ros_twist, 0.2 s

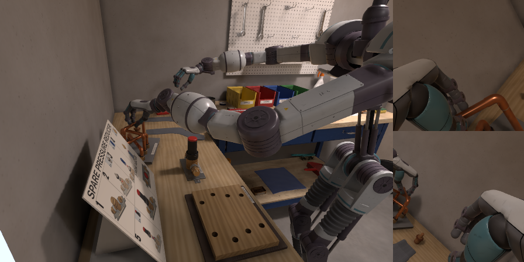R 803 -509 1104, 48 28 -83, 64 53 55, 23, tips 22 37 153, 34 80 154, 9 80 155. L 965 -87 1004, 46 -13 -88, -85 21 -48, 8, tips 21 -42 153, 35 -71 155, 7 -72 154. Base. Camera 585 861 1394, 7 -91 -40, -100 -9 3

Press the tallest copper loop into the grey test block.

right_twist: {linear: {x: 0.000, y: 0.000, z: 0.000}, angular: {x: 0.00, y: 0.00, z: 0.00}}
right_gripper: {position: 0.023}
right_thumb: {thumb_x: 0.000, thumb_y: 0.000, thumb_z: 0.000}
right_index: {index_x: 0.000, index_y: 0.000, index_z: 0.000}
right_middle: {middle_x: 0.000, middle_y: 0.000, middle_z: 0.000}
left_twist: {linear: {x: 0.001, y: -0.001, z: -0.015}, angular: {x: 0.00, y: 0.00, z: 0.00}}
left_gripper: {position: 0.000}
left_thumb: {thumb_x: -0.013, thumb_y: 0.110, thumb_z: 0.057}
left_index: {index_x: 0.015, index_y: -0.059, index_z: 0.025}
left_middle: {middle_x: 0.000, middle_y: -0.053, middle_z: 0.026}
cmd_vel: {linear: {x: 0.000, y: 0.000}, angular: {z: 0.00}}
